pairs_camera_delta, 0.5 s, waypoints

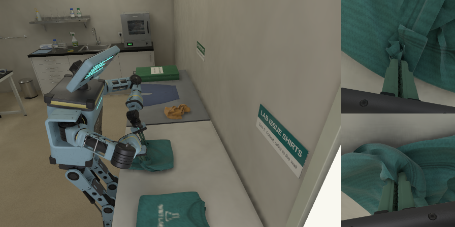R -179 305 1429, 29 70 65, -95 16 25, 4. L -203 196 1621, 33 89 31, -91 39 -15, 3. Base. Camera 1042, -3 -87 -50

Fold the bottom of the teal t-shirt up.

R: position x=+0 y=+1 z=+0 rotation rx=+0.3 ry=+3.6 rz=+2.4 grip=-4 | L: position x=+0 y=+0 z=+1 rotation rx=-0.5 ry=-3.9 rz=-2.1 grip=-1 | base forward=+0 left=+0 turn_left=+0.0
